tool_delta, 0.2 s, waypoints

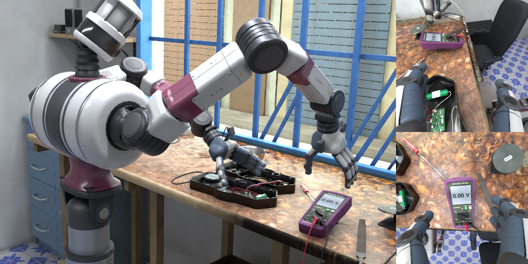R 392 451 1379, 16 97 21, 79 0 -62, 112, tips 0 -66 145, 23 64 147, 0 64 147, -23 64 146. L 151 499 1504, 56 56 -61, -79 14 -60, 126, tips 0 76 145, 23 -74 147, 0 -74 147, -23 -74 147. Camera 1591, 1 23 97, 100 -2 0

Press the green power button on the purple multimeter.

R500500500500499501501t500499500i500501500m500500500r500500500 L508500493500500501500t500500500r500501500
